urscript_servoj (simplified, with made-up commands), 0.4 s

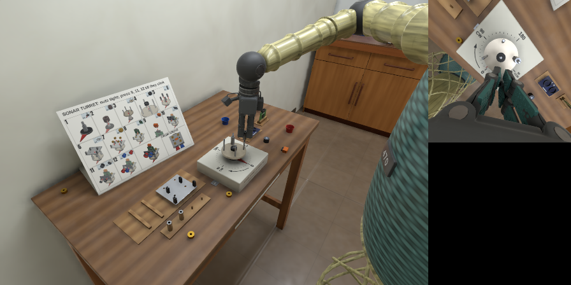R joints 75 78 88 132 76 80 41, 503 -355 162, 0 0 -100, 26 -97 0, 8. Torso joints 840. Base. Camera 334 357 648, 30 -75 -59, -93 -37 0
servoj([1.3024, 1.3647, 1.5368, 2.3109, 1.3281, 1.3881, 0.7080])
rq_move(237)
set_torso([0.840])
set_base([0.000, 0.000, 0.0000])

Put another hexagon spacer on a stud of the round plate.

servoj([1.2941, 1.3598, 1.5248, 2.3071, 1.3103, 1.3754, 0.7133])
rq_move(255)
set_base([0.000, 0.000, -0.0003])
